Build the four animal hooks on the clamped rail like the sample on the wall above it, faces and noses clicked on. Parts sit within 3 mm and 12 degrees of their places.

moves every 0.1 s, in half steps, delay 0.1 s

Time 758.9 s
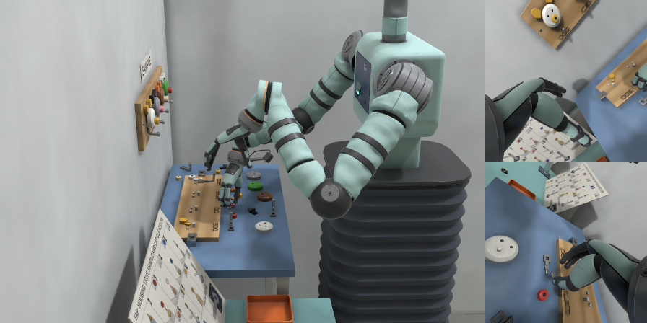C522 R494685628499600500444500417026t513520605i520558605m505558605e551647706 L495638584500600501600500502081t513510603i518411604m503410605e552638536

R500532500500494500500t500505500i500492500m500495500
R500532500500496500500t500505500i500495500m500495500
R500522502t500505500i500495500m500495500
R502512502t500505500i500496500m500495500
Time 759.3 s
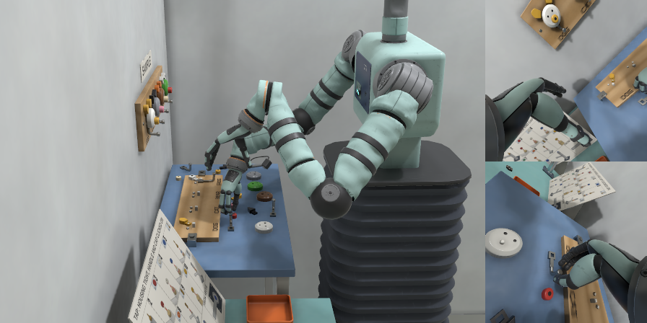C522 R494691628500600500447500415016t513525605i520553605m505554605e551648705 L495638584500600500600500502081t513510603i518411604m503410605e552638536

R502504500t500503500i500498500m500498500
Rt500505499i500497499m500497499
Rt500502500i500499500m500498500
Rt500504499i500498500m500498499
R502498502t501509497i499496499m500495498
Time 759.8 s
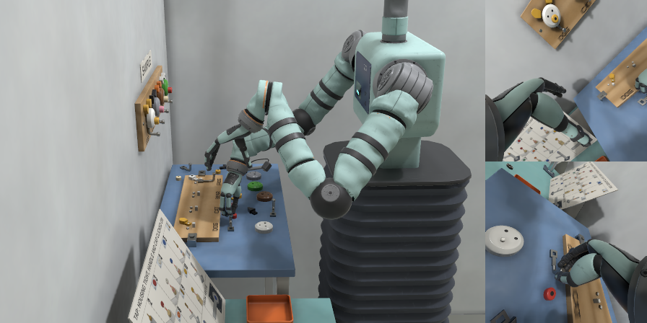C522 R494692628500600500447500415008t513530604i520549605m505550605e552648704 L495638584500600501600500502081t513510603i518411604m503410605e552638536

Rt499504500i499495498m500495497
Rt498504500
hold
Ri500498500m500497499
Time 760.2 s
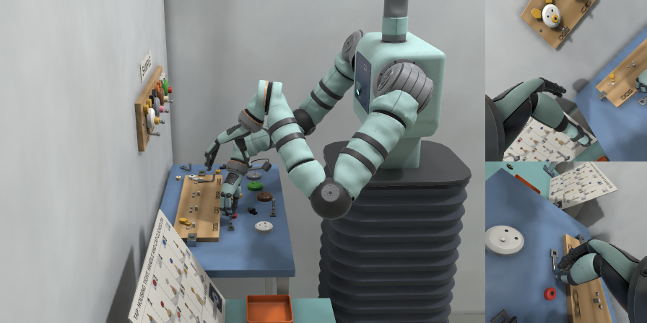C522 R494692628500600500447500415005t512530605i519546604m505548604e552648705 L495638584500600501600500502081t513510603i518411604m503410605e552638536

Ri500499500
Rt500506499
hold
hold
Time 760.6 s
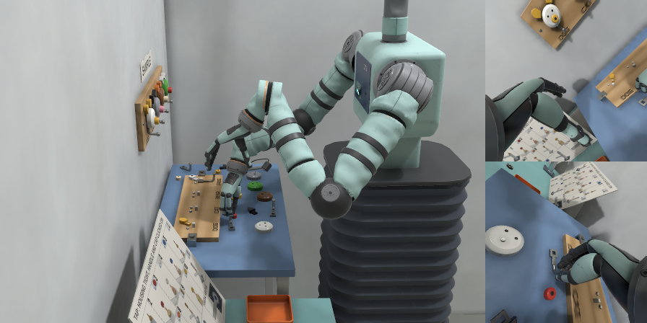C522 R494692628500600500447500415005t512530606i520547605m505549605e552648705 L495638584500600501600500502081t513510603i518411604m503410605e552638536

hold
hold
R502480502
R500460502500504500500
R493444507500526500500
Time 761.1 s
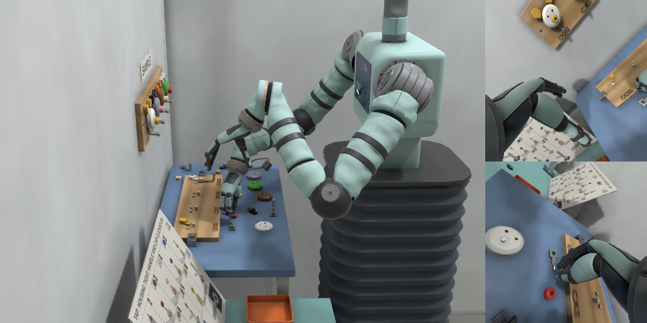C522 R494691628500600500447500415005t512530606i520547605m505549605e551648705 L495638584500600501600500502081t513510603i518411604m503410605e552638536

R484440513500552500500
R479458518502572498500
R476480521501582496500
R476492521502586498500e502508461
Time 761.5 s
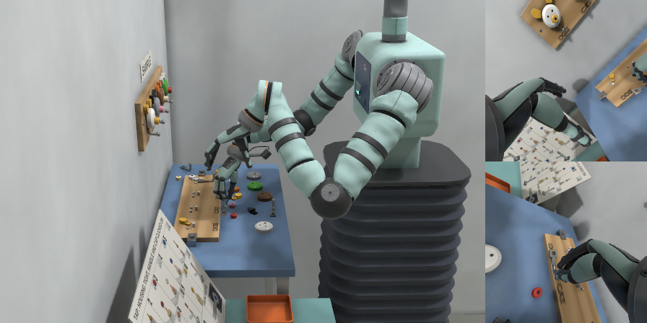C522 R491681631501600500421501438005t512530606i520547605m506549605e553649703 L495638585500600500600500502081t513510603i518411604m503410605e552638536

R476498521504588497500e476488474
R474498524502588498500e464478475
R472496524502586498500e465478466
R474496524500584498500e479488447
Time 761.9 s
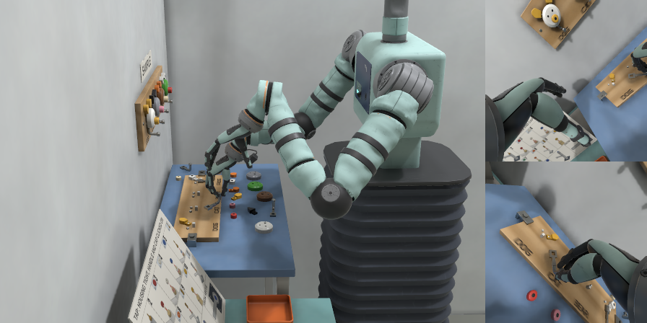C522 R485680635505600499400505499005t512530606i520547605m506549605e550648696 L495638584500600500600500502081t513510603i518411604m503410605e552638536

R478498521500578498500e497498433
R487498515500558498500e500498441
R494500509502538500500e500496461
R499500504502518500500
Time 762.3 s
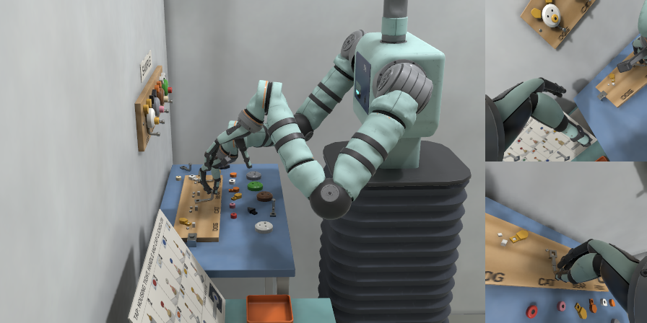C522 R480680640506600495415507552005t512530606i520547605m506549605e548647684 L495638584500600501600500502081t513510603i518411604m503410605e552638536

hold
hold
R498498502497504496500
R496500503494510493500
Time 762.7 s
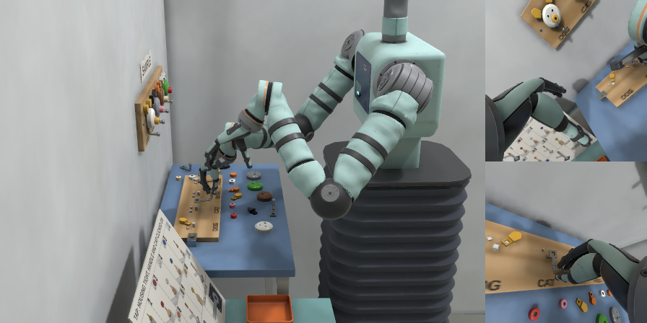C522 R479680640506600496419507558005t512530606i520547605m506549605e548646682 L495638584500600501600500502081t513510603i518411604m503410605e552638536

R496502503494510491500
R496502501494508491500
R500502500
R502504502
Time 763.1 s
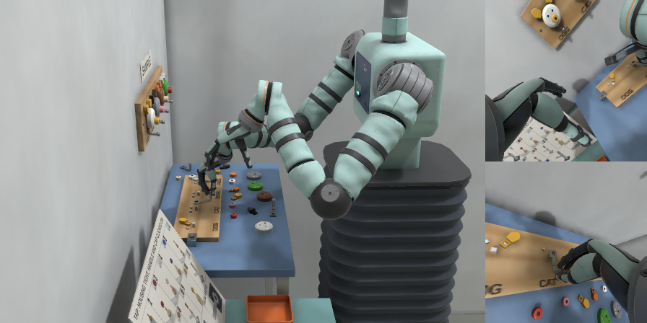C522 R478681640512599491424515563005t512530606i520547605m506549605e546645679 L495638584500600501600500502081t513510603i518411604m503410605e552638536

R503508504
R503510504
R502508502
R500504500
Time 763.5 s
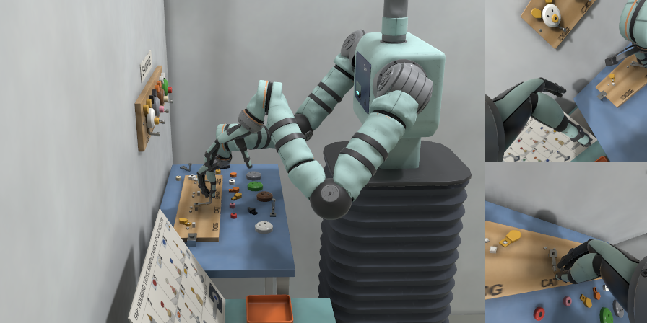C522 R478684640512599491424515564005t512530606i520547605m506549605e547645679 L495638584500600501600500502081t513510603i518411604m503410605e552638536

R500500502
R502498502
hold
hold
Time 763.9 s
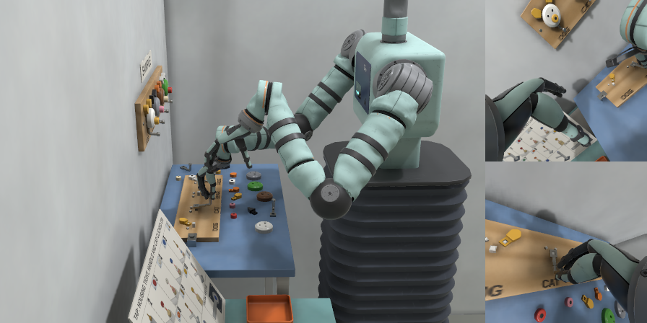C522 R478685640512599491424515564005t512530606i520547605m506549605e546645679 L495638584500600501600500502081t513510603i518411604m503410605e552638536

R506510501500500508500t500504499m500497499
R510520500501500516500t500501500i500499500m500499500
R508514500t500499500i500501500m500501500
R503502504501500504500t500499500i500502500m500501500
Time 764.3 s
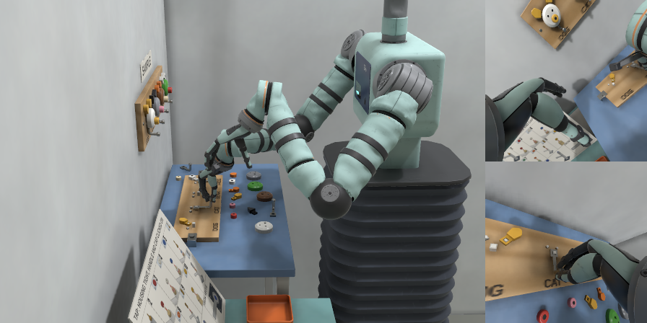C522 R479688640505599491423510564006t512529606i520547605m506549605e549647681 L495638584500600501600500502081t513510603i518411604m503410605e552638536

Rt500498500i500503500m500502500
R502498502t500498500i500503500m500503500
Rt500494499i500506500m500506500
Rt500493499i500507500m500507500
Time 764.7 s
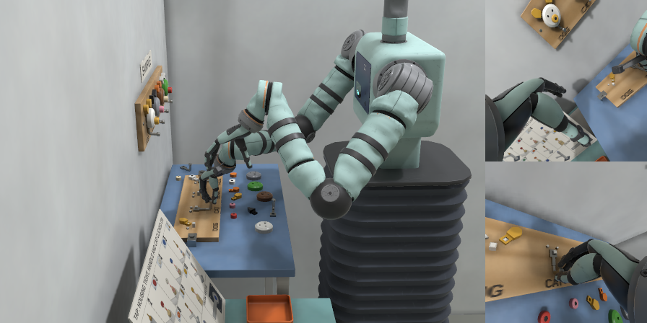C522 R479688640504600492423509564011t512528606i520550605m506551605e549647682 L495638584500600501600500502081t513510603i518411604m503410605e552638536

Rt500495499i500505500m500504500
Rm500501500
R500494502i500502500m500501500
R502482510t501494499i500507500m500506500
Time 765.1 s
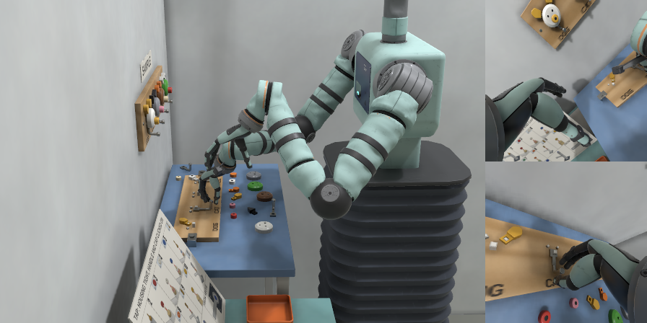C522 R479688640505600492423509564022t512522605i520556605m506557605e549647681 L495638584500600501600500502081t513510603i518411604m503410605e552638536

R502470522500502500500t501493500i500507501
R505466556502508500500m500505500
R508470592504510499500e517514545
R511482614506512499500t500499500i500501500e521516561
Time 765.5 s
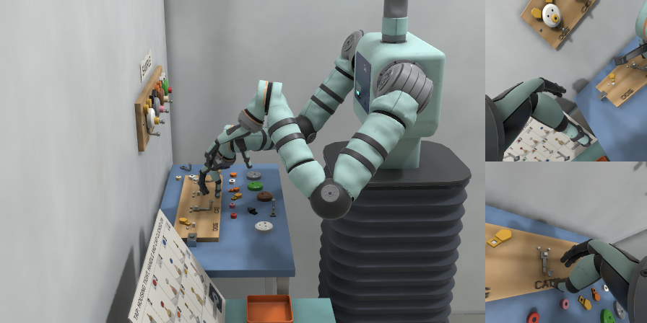C522 R479682648504600492426509566035t513516605i520563606m506563605e551650687 L495638584500600501600500502081t513510603i518411604m503410605e552638536

R512492622508514498500e523514563
R511498624508516498500e523512563
R509498625508516498500e523506563
R511498624508514498500e523500563
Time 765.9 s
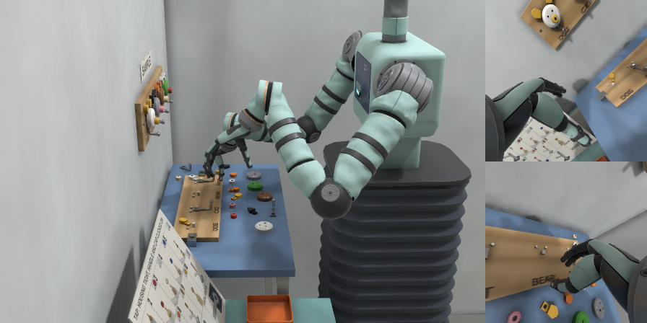C522 R481681672504600496432506573036t513515605i520564606m506564605e556652698 L495637585500600501600500502081t513510603i518411604m503410605e552638536

R511496624508514498500e521496565
R511496624507514496500e519492564
R510498622505514497500e517488562
R510498622505514497500e517484562
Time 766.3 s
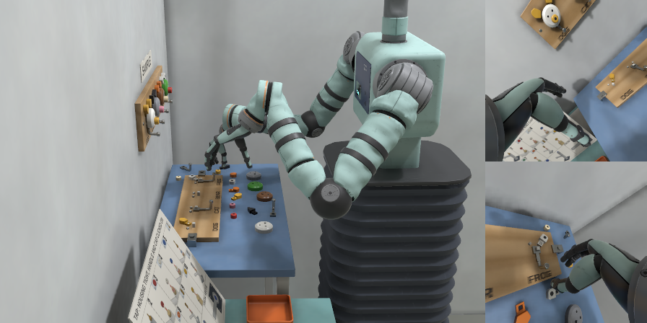C522 R483681703506600501441503581036t513515605i520564606m506564605e562651716 L495638585500600501600500502081t513510603i518411604m503410605e552638536

R512504620507514496500e516480560
R510516610508514498500e515478554
R509530596506512499500
R506536560
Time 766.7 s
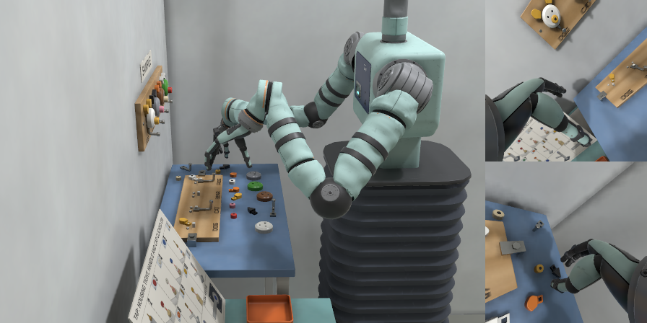C522 R485684728509600504450501587036t513515605i520564606m506564605e565646728 L495637585500600500600500502081t513510603i518411604m503410605e552638536

R503532524502502500500
R503518504
R502504498
hold
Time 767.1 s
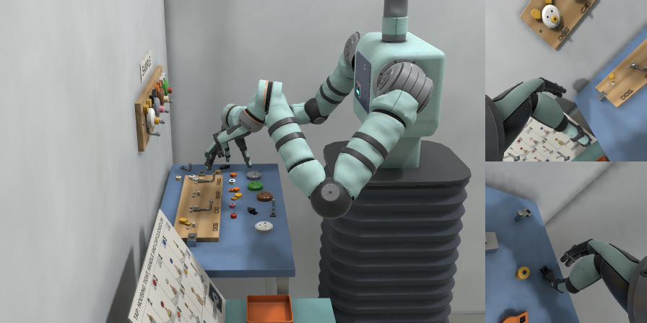C522 R485690734510599505452500588036t513515605i520564606m506564605e566646729 L495638585500600500600500502081t513510603i518411604m503410605e552638536

hold
hold
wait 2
R501496496
hold
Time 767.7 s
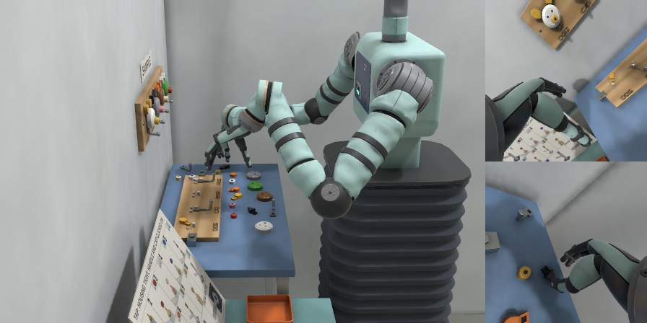C522 R485690734509599505452500588036t513515605i520564606m506564605e566646729 L495637585500600500600500502081t513510603i518411604m503410605e552638536

hold
hold
R502514500t500506500i500494500m500495500
R504532499500502500500t500512500i500488500m500489500
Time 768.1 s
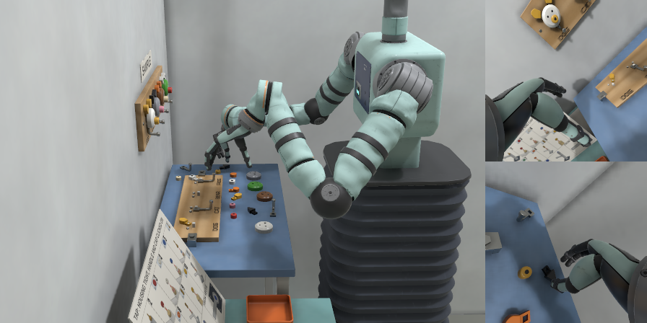C522 R485691733509599505452500588036t513515605i520563606m506564605e566646728 L495637585500600500600500502081t513510603i518411604m503410605e552638536

R504530501t500509500i500491500m500491500
R502520500t500505499i500497499m500498499
R502512500t500501500i500497500m500498500
R502504500i500499500m500499500
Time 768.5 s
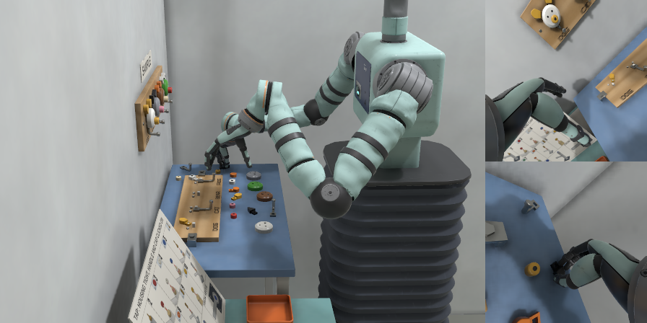C522 R485697733510599505453500588017t513525604i520554605m506555605e565647727 L495638585500600500600500502081t513510603i518411604m503410605e552638536

Rt500504499i499496499m500497499
Rt501510497i499495498m499496498
Rt501512496i499494498m499495498
Rt501510497
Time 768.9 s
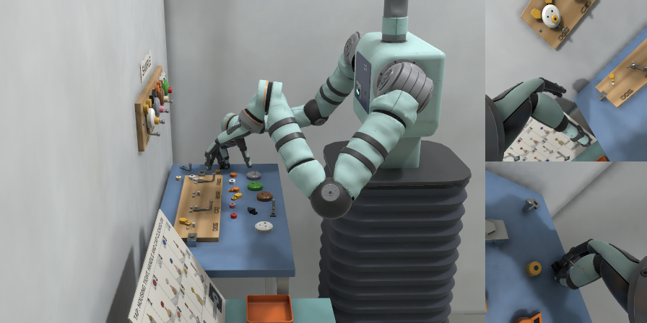C522 R485698733509599505453500588014t513526604i520553605m505553604e565647727 L495637585500600500600500502081t513510603i518411604m503410605e552638536

Rt499500501i499494498
Rt499499501m500497499
Rt499500501
Rt500504500i500496499
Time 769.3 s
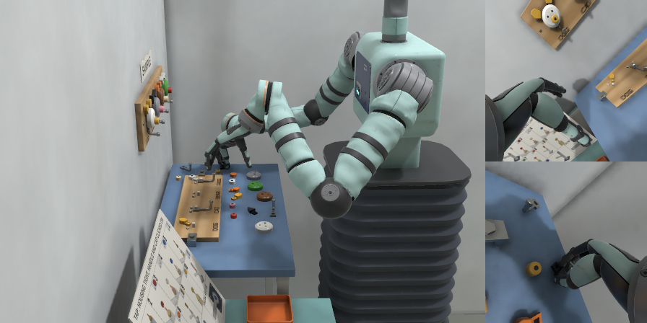C522 R485698733509599505453500588015t511523605i519550604m505550603e565647727 L495637585500600500600500502081t513510603i518411604m503410605e552638536

Rt501507500
Rt502510498i500497500
hold
hold
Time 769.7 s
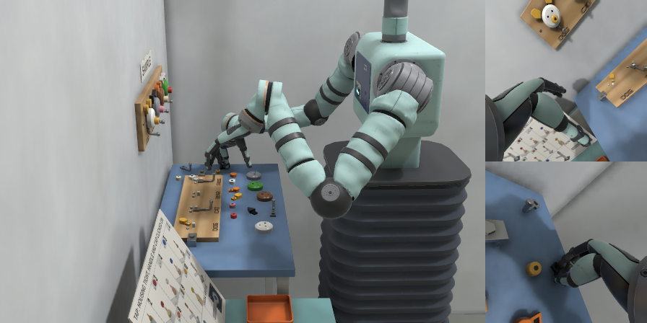C522 R485698733509599505453500588013t512525606i520551605m505551604e565647727 L495637585500600500600500502081t513510603i518411604m503410605e552638536

Rt501501499
Rt501499499
Rt500499499
Rt501501498
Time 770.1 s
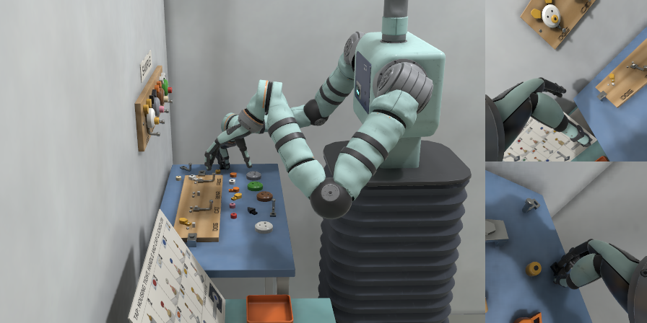C522 R485698733509599505453500588015t512523605i520550605m505550603e565647727 L495638585500600500600500502081t513510603i518411604m503410605e552638536

Rt501505498
Rt502508498
Rt502507499
hold
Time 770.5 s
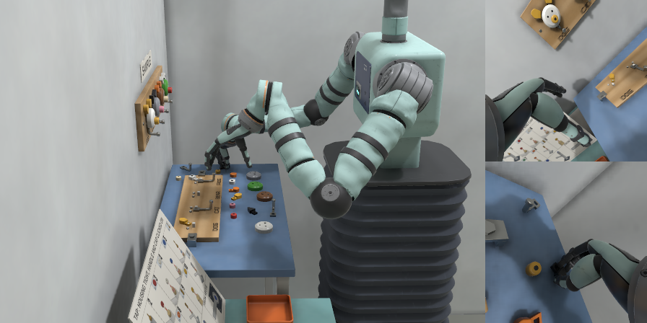C522 R485698733509599505453500588014t512524604i520550605m505550603e565647727 L495637585500600500600500502081t513510603i518411604m503410605e552638536

hold
Ri499496499
hold
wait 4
R502478500
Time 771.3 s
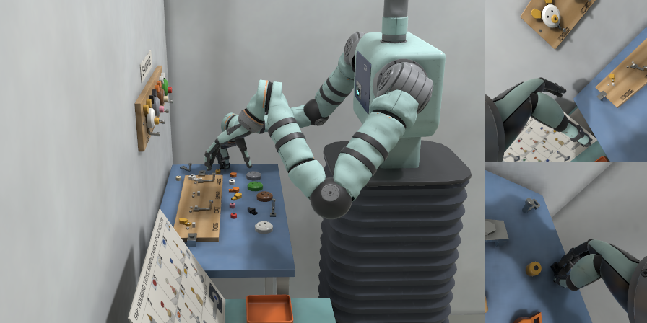C522 R485698733509599505453500588014t512524604i520550605m505550603e565647727 L495637585500600500600500502081t513510603i518411604m503410605e552638536

R501454496500498500500e500494508
R496430478500486500500e498492513
R489418457500468500500e496490511
R481440426500448500500e492488512
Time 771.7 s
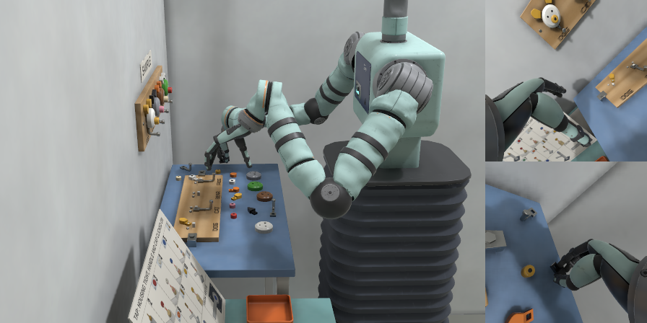C522 R484687730509599506446500584014t513524604i520550605m505550603e565645730 L495638585500600500600500502081t513510603i518411604m503410605e552638536

R476470403502432500500e486484513
R474488393500424500500e482482512
R472494393500422500500e478478511
R472498391498422502500e471478506
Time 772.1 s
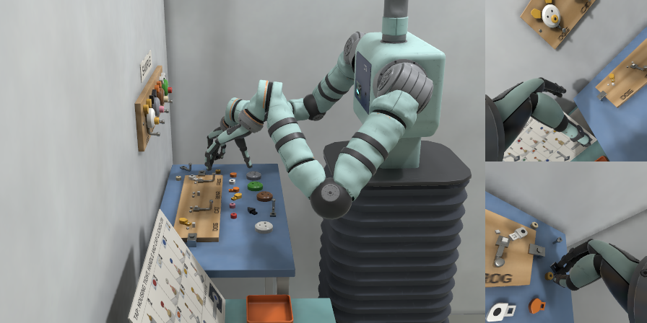C522 R480681713505599510415499553014t513524604i520550605m505550603e563643731 L495638585500600500600500502081t513510603i518411604m503410605e552638536

R472498393498422502500e465478501
R472498393498422500500e460476494
R474498393498422500500
R474496391496422503500
